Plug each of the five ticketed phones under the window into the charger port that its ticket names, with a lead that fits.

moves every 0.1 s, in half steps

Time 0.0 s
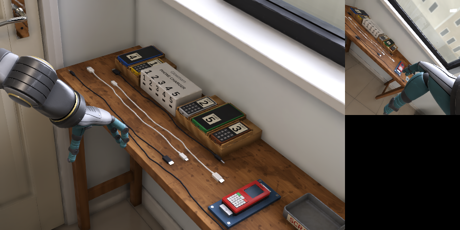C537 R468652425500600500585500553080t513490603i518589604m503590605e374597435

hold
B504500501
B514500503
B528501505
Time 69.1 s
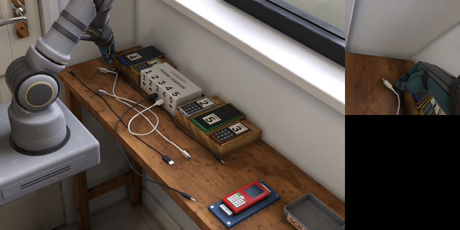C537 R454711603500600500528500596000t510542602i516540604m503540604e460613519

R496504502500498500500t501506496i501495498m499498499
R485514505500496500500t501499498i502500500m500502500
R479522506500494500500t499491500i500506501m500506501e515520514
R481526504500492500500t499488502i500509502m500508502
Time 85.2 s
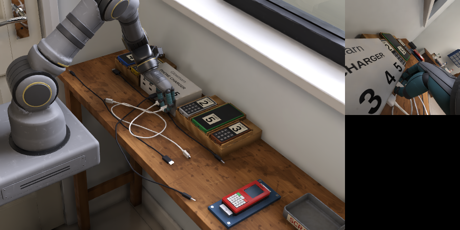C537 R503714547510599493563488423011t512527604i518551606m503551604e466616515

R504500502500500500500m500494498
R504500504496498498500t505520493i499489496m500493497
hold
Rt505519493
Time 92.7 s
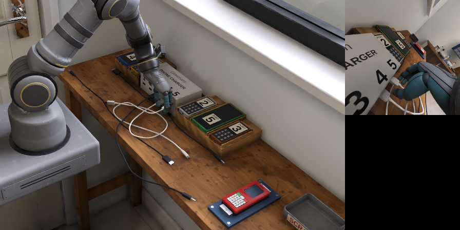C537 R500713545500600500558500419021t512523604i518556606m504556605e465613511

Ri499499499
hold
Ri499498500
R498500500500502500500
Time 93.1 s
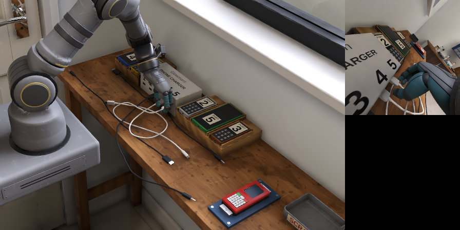C537 R500713545500600500558500419021t512523604i517556605m504556605e465613511

R496500498500506500500
R496502498498514498500i501499500
R496502496496522498500e511514507
R496502496494530497500
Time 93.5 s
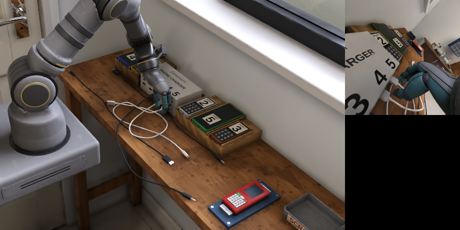C537 R499713545501600498551498414020t512523604i518555605m504556605e466614511

R494502495494534497500
R496504496494532497500i500501500
R496506496496526498500
R500506496498516498500
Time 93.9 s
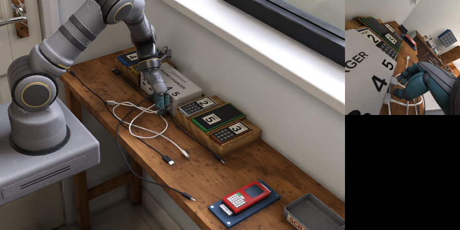C537 R498714544502600496537495407020t512523604i518556605m504556605e468617513

hold
R500502498500504500500
hold
R500500500t501505500i500495500m500495500
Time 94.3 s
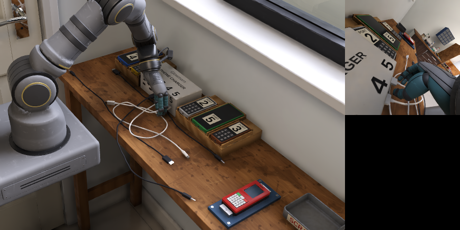C537 R498715544502600495534495406021t512523604i518556605m504556605e468617514

hold
Rt500505500i500495500m500495500
Rt500504500i500495500m500496500
Rt500505499i499496499m500498499
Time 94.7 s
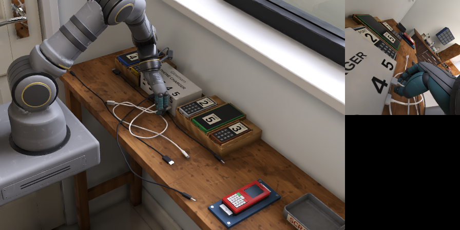C537 R498715544502600495533495406008t513529604i518549605m504550606e468618514

Rt502522491i499485494m500492496
Rt500505499i500496499m500498499
Rt502515494i499490496m500494498
Rt503515492i499489495m500494498
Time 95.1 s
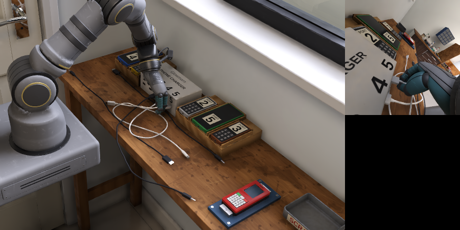C537 R498715544502600495534495406000t512540601i517542603m503545603e468618514

Rt502510495i499492496m500496498
Rt502501500i500498499m500499500
Rt502497502i500500501m500500501
R502498500t502495502i501501501m500501501
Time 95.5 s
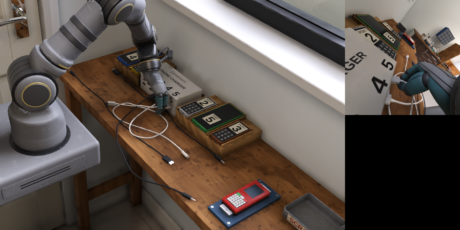C537 R498715544502600495534495406000t511540601i517543604m503545604e468618514

R504498500500502500500t502490504i501506502m500503502
R506500503500504500500t502491503i500505501m500503501
R508500505500508500500
R507500507500512500500
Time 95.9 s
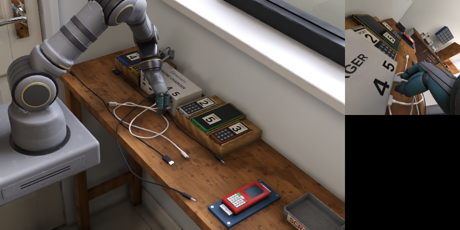C537 R499715545502600495531495405004t512531604i518548605m503548605e469618514

R507498507500514500500i500501500
R505500507500514500500
R507500507500514500500
R507500507500514500500i500498500
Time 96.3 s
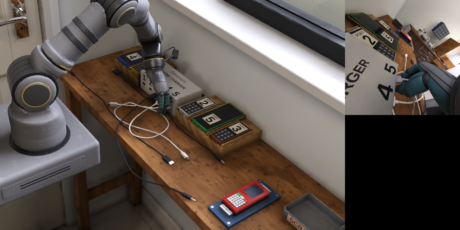C537 R500714545501600495523495403006t513530604i518550606m503548605e470620515

R507500507500512500500
R507500507500508500500i500497499
R507500507i500496499
R509500509i501495499
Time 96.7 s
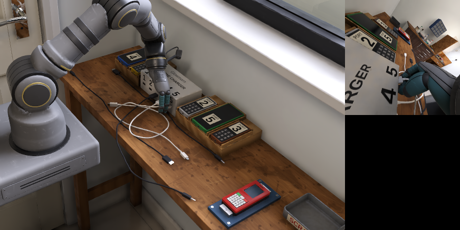C537 R500714546501600494518494402007t513530604i517551606m503548605e470621516

R509500509i501495499
Ri501493498
Ri500492498m501499500
Ri500491498
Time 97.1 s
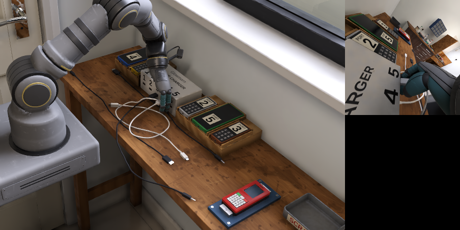C537 R501714547501600495518495402004t513530604i518547605m504548605e471622516

Ri499496499
Ri500502500
Rm499500500
Ri500503501
